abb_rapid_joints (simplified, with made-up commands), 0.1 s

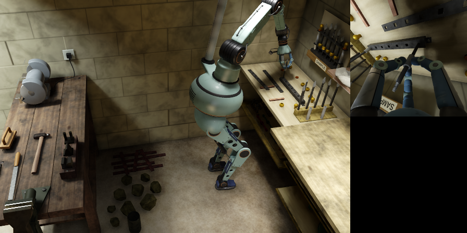R joints -34 43 90 -38 54 16, 462 208 820, 12 -42 -90, 72 66 -21, 13, tips 0 -15 147, 12 7 145, -13 6 147. Torso joints 242. Base. Camera -709 -1612 1963, 16 77 -62, 98 -20 0
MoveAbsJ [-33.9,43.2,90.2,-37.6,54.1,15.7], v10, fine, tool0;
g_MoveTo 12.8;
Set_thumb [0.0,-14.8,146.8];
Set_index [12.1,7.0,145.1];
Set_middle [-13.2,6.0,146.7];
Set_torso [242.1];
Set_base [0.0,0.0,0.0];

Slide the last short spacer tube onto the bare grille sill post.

MoveAbsJ [-35.3,47.0,87.9,-41.5,57.0,19.8], v200, fine, tool0;
g_MoveTo 0.0;
Set_thumb [0.0,-6.3,143.2];
Set_index [6.0,3.4,142.8];
Set_middle [-3.9,1.5,142.1];
